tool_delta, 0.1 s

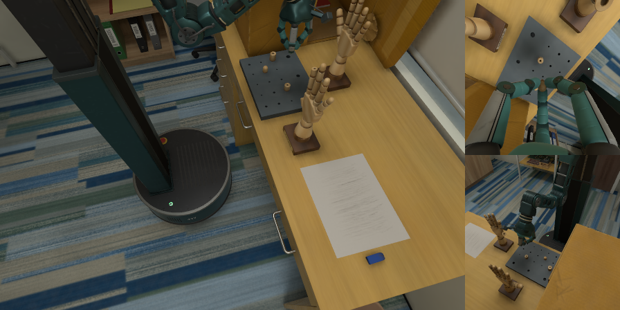R 167 552 688, 4 100 -7, -95 1 -31, 9, tips 0 -13 152, 11 6 152, -11 6 152. Base. Camera 1512, -3 87 48, 100 3 0

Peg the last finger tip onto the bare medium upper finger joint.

R542505466499503512491t500509496i488492493m513492493 B500500500
